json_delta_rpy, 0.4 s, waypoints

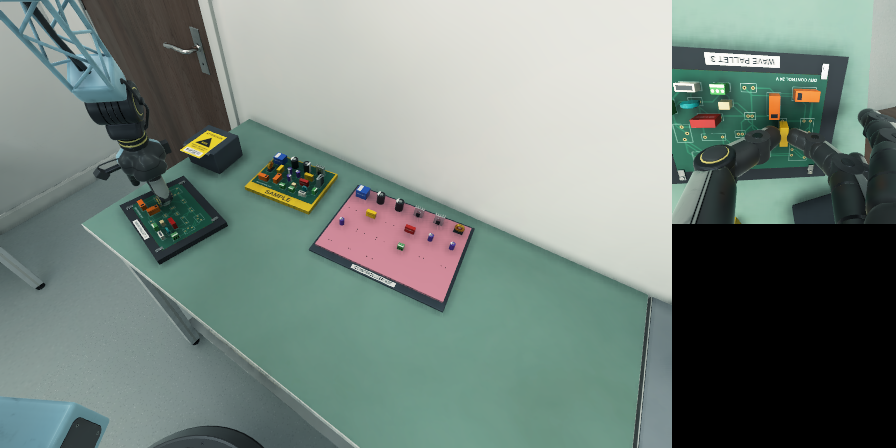R 710 99 46, 7 8 -99, 70 71 10, 5, tips 0 -15 176, 30 95 176, 0 13 178, -30 95 176. Camera 96 -399 674, 66 4 -75, 7 -100 1

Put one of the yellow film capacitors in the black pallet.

{"arm": {"position": {"x": 0.1, "y": -0.2, "z": -5.2}, "grip": 0.00, "thumb": {"thumb_x": 0.0, "thumb_y": 6.7, "thumb_z": -2.2}, "index": {"index_x": 0.0, "index_y": -0.2, "index_z": 0.1}, "middle": {"middle_x": 0.0, "middle_y": -10.3, "middle_z": -4.0}, "ring": {"ring_x": 0.0, "ring_y": -0.3, "ring_z": 0.2}}}
